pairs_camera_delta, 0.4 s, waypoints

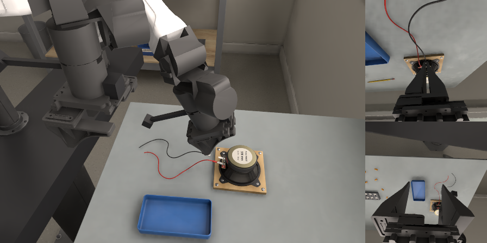R -180 8 472, 1 72 69, 20 -68 70, 75. L 54 70 638, 45 67 59, 14 -70 70, 3. Camera 1359, -2 -70 -71

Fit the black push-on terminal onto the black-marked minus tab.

L: position x=+7 y=+3 z=-1 grip=-3
